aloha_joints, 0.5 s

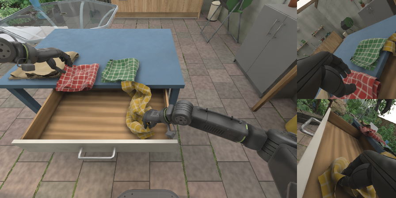R joints 45 40 -72 114 58 -44 4, 415 8 726, -2 22 -98, 42 89 19, 0, tips 12 33 105, 17 42 105, 4 42 107, -11 38 102, -24 40 92. L joints 100 75 -98 97 103 -40 -13, 574 340 933, 23 -13 -97, -84 48 -26, 22, tips 13 -22 105, 18 -57 105, 4 -56 106, -11 -57 102, -23 -59 92. Torso joints 597. Base. Head 0 50. Camera 130 1 1262, 64 0 -77, 0 -100 0
[1.745, 1.313, -1.710, 1.695, 1.789, -0.697, -0.219, 0.27, 0.013, -0.022, 0.105, 0.018, -0.057, 0.105, 0.004, -0.056, 0.106, -0.011, -0.057, 0.102, -0.023, -0.059, 0.092, 0.790, 0.691, -1.248, 1.995, 1.010, -0.770, 0.068, 0.00, 0.012, 0.033, 0.105, 0.017, 0.042, 0.105, 0.004, 0.042, 0.107, -0.011, 0.038, 0.102, -0.024, 0.040, 0.092, 0.597, 0.000, 0.000, 0.000, 0.000, 0.871]

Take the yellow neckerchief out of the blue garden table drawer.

[1.746, 1.313, -1.709, 1.695, 1.789, -0.697, -0.219, 0.27, 0.013, -0.021, 0.105, 0.018, -0.057, 0.105, 0.004, -0.056, 0.106, -0.011, -0.057, 0.102, -0.023, -0.059, 0.092, 0.890, 0.739, -1.150, 2.152, 1.012, -0.908, 0.220, 0.00, 0.015, 0.052, 0.098, 0.017, 0.031, 0.101, 0.004, 0.034, 0.103, -0.011, 0.039, 0.102, -0.023, 0.041, 0.092, 0.597, 0.000, 0.000, 0.000, -0.003, 0.871]
